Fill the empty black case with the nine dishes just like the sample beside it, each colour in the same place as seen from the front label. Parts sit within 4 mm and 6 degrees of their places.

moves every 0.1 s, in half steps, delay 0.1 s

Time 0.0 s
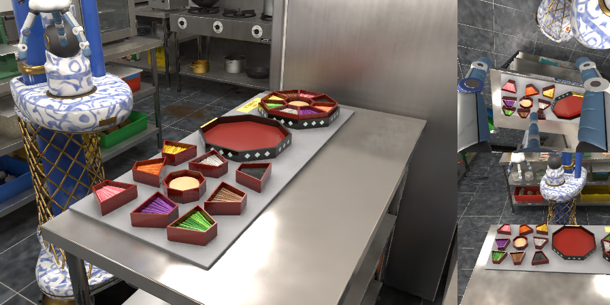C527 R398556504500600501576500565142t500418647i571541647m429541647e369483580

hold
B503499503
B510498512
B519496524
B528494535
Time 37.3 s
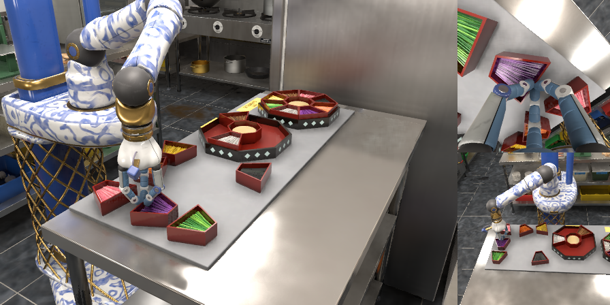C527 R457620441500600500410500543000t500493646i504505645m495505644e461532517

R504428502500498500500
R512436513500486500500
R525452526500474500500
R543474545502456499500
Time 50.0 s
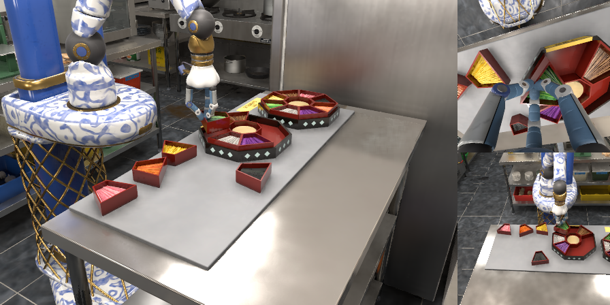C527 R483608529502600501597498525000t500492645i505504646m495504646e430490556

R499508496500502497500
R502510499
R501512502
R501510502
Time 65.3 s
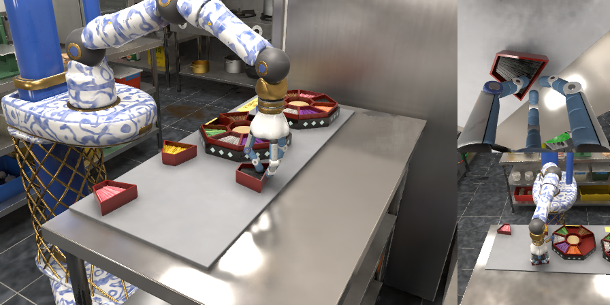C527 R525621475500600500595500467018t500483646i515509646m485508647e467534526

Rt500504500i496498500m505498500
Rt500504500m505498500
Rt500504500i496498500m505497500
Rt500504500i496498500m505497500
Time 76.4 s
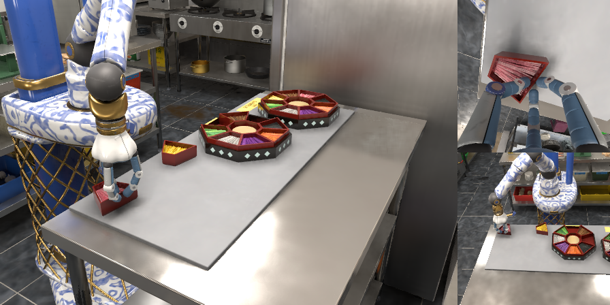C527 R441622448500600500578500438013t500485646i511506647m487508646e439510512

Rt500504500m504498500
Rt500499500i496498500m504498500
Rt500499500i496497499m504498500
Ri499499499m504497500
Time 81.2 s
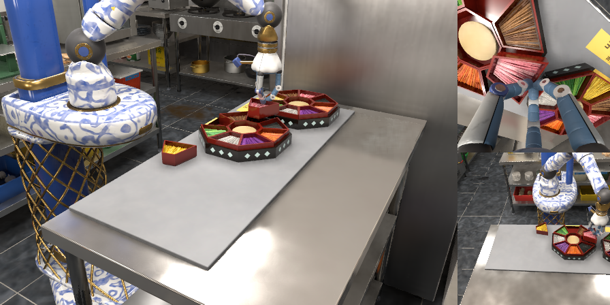C527 R528608564499600499552502586000t500490645i504503646m495503645e456509566

R496506498503500500500
R496510498503500500500
R498512497
R498510497
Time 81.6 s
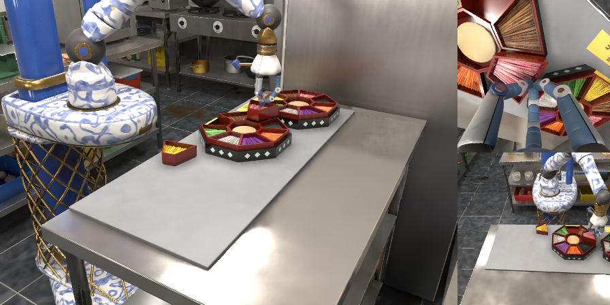C527 R528610564499600501552500586000t500490645i504503646m495503645e456509565

R499510498
R499510498
R499510498
R497510500
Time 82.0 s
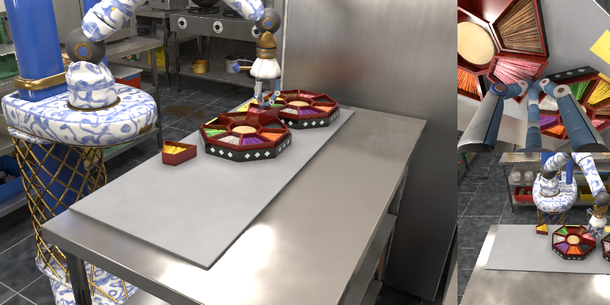C527 R527612563499600501551500586000t500490645i504503646m495503645e457509565

R498510501
R500510500
R500510500
R500510500
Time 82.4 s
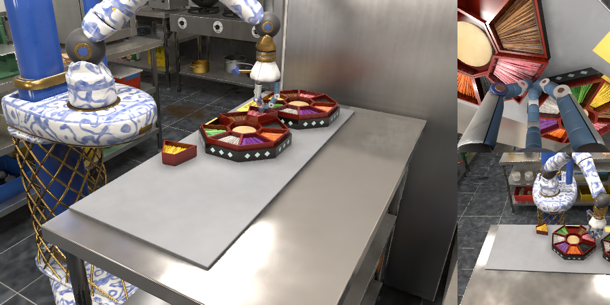C527 R527615563499600501551500586000t500490645i504503646m495503645e458510565

R500510500
R500512500
R500512500
R500510500
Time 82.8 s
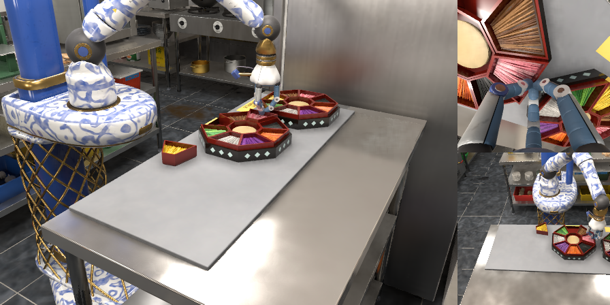C527 R527617563499600501551500586000t500490645i504503646m495503645e459511565

R500510500
R500508500
hold
hold
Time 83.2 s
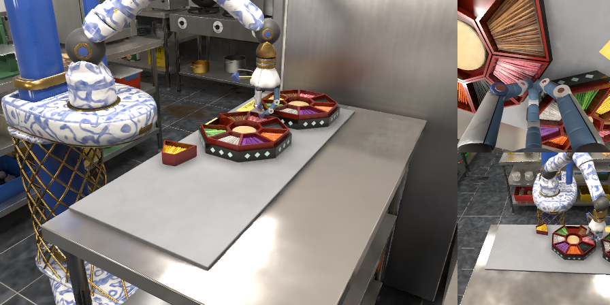C527 R527619563499600501551500586000t500490645i504503646m495503645e460512565

Rt500522486i472483475m527485476
R500498500t500508496i489494493m510494493
Rt500499500i501500500m499500500
Rt500499500i501501500m499500500
Rt500499499i501501499m499501499
Rt500499499i501501499m499501499
Rt500495500i506503500m495503500
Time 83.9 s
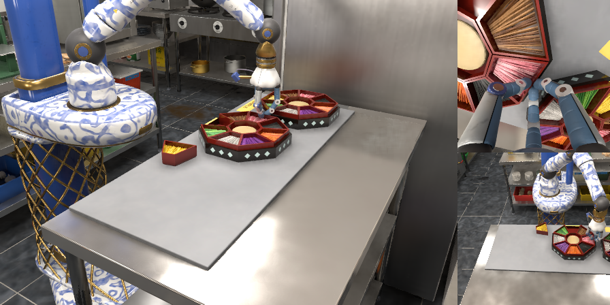C527 R527619563499600501551500586004t500487646i507504646m492504646e460512565

Rt500491500i509505500m492505500
R499496498t500493501i509505501m492504501
R499482498t500497501m495503501e495494506
R497468500t500501501
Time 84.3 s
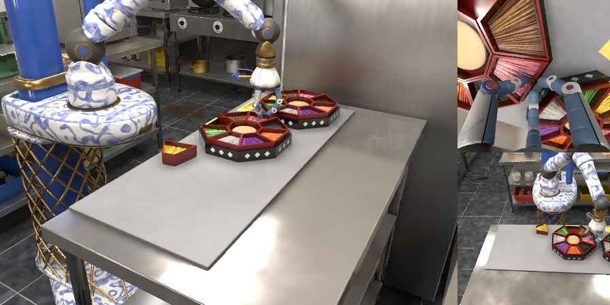C527 R527618563499600501551500586021t500479646i515509646m485508646e459512565

R493456498500498500500
R486454488
R467466472500496500500
R446482458500494500500
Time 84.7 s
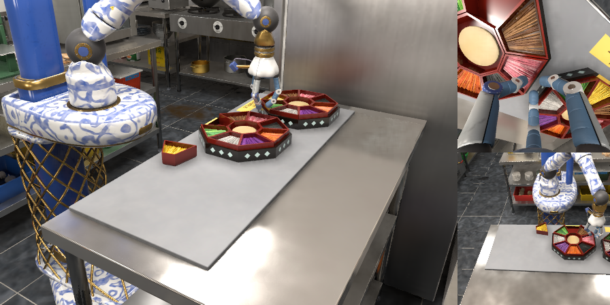C527 R525609561499600501551500586022t500480647i517510647m484509647e456508565

R424492442500494500500
R410496430500492500500
R400498423498490501500
R397500419500490503500
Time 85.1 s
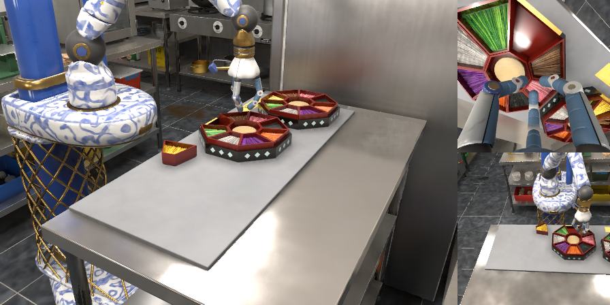C527 R508608548500600501546499589022t500480647i517510647m484509647e445499559

R397500419500490503500
R397502419498490501500
R396508421498490501500e449478478
R401512424500492500500e460484480
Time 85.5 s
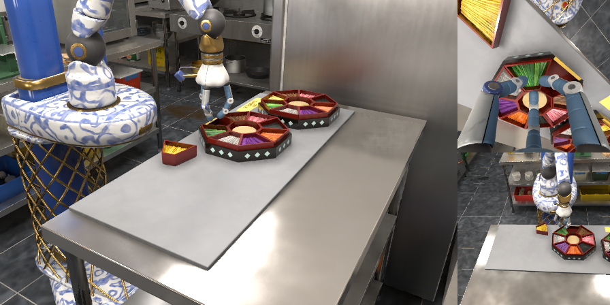C527 R486609530500600501539499592022t500480647i517510647m484509647e432491552

R415514433501492502500e470490480
R431516444500494503500
R453514463498496501500
R472508479498498501500
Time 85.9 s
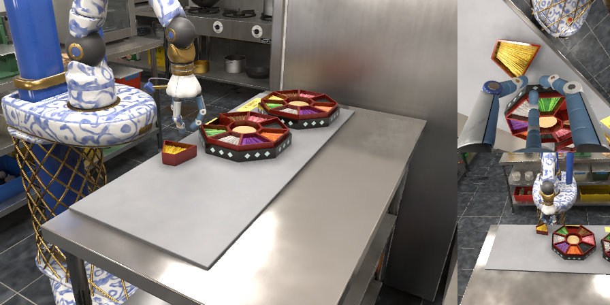C527 R470612517500600501534499594022t500480647i517510647m484509647e425489547

R487504490498498501500
hold
hold
hold
R500510500
